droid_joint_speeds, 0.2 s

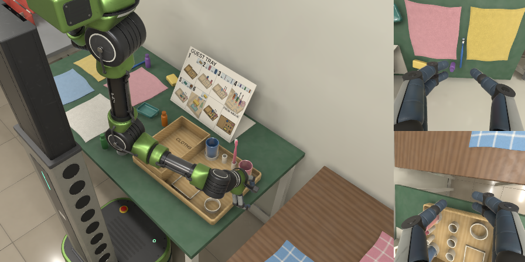R joints 71 -11 95 59 -70 74, 322 -548 150, 34 -25 -91, -93 -25 -28, 46, tips 0 -32 146, 12 31 146, -12 31 147. L joints 26 26 79 -34 -84 -121, 571 525 282, 0 0 -100, 5 100 0, 40, tips 0 29 146, 12 -28 146, -12 -28 146. Torso joints 817. Base. Camera -362 -972 1312, 49 49 -72, 72 -70 0

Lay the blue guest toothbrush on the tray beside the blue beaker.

[0.19, 0.09, 0.13, -0.44, -0.11, 0.82, 0.61, 0.000, -0.008, 0.000, 0.000, 0.009, 0.000, 0.000, 0.000, 0.000, 0.00, 0.00, 0.00, 0.00, 0.00, 0.00, 0.69, 0.000, 0.000, 0.000, 0.000, 0.000, 0.000, 0.000, 0.000, 0.000, 0.000, 0.000, 0.000, 0.00]
